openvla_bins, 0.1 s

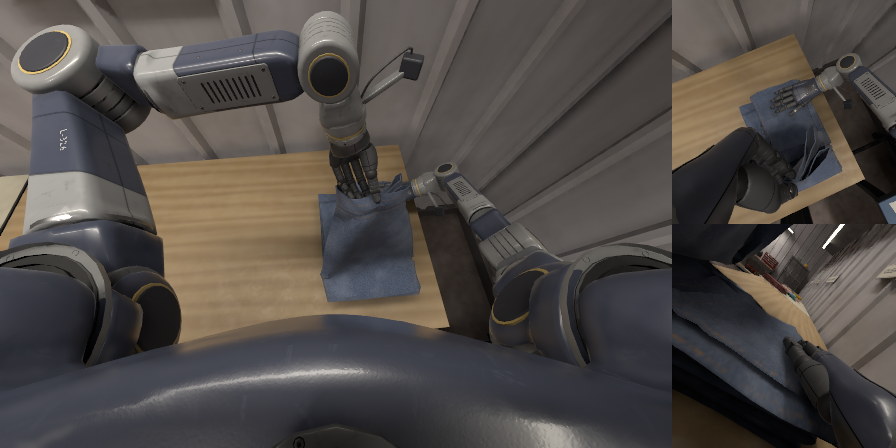R 163 -53 810, -34 41 85, -94 -8 -34, 29, tips 56 104 74, 27 143 97, 5 153 102, -17 144 97, -40 123 85. L 74 -58 433, 38 84 38, 9 38 -92, 2, tips 15 -33 126, 21 -51 126, 4 -50 127, -13 -48 122, -27 -48 109. Base. Head 0 66. Camera 1565, 0 -41 -91

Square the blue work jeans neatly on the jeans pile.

128 129 129 128 128 128 78 128 128 128 128 128 128 128 128 128 128 128 128 128 128 128 128 128 128 128 128 128 0 128 128 128 128 128 128 128 128 128 128 128 128 128 128 128 128 128 128 128 128
